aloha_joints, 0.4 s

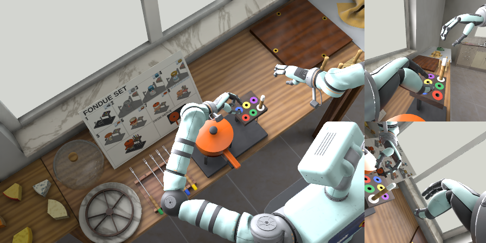R joints 148 88 -107 138 -133 63 -127, 468 -148 320, 45 3 -89, 82 39 42, 38, tips 12 14 104, 18 64 105, 3 65 106. L joints 76 52 -43 95 139 -65 33, 497 11 238, -52 -59 -62, -67 73 -14, 10, tips 13 -23 105, 13 -55 105, 5 -36 62. Torso joints 185. Base. Camera 9 530 1558, 38 -22 -90, -57 -82 -5
[1.324, 0.899, -0.744, 1.664, 2.421, -1.136, 0.581, 0.12, 0.013, -0.023, 0.105, 0.013, -0.055, 0.105, 0.005, -0.036, 0.062, 2.584, 1.536, -1.867, 2.416, -2.323, 1.104, -2.216, 0.47, 0.012, 0.014, 0.104, 0.018, 0.064, 0.105, 0.003, 0.065, 0.106, 0.185, 0.000, 0.000, 0.000]

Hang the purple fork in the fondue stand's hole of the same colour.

[1.245, 1.178, -0.621, 1.794, 2.484, -1.263, 0.437, 0.12, 0.013, -0.023, 0.105, 0.013, -0.055, 0.105, 0.005, -0.036, 0.062, 2.585, 1.535, -1.867, 2.415, -2.323, 1.105, -2.217, 0.47, 0.012, 0.014, 0.104, 0.018, 0.065, 0.105, 0.003, 0.064, 0.106, 0.185, 0.000, 0.000, 0.000]
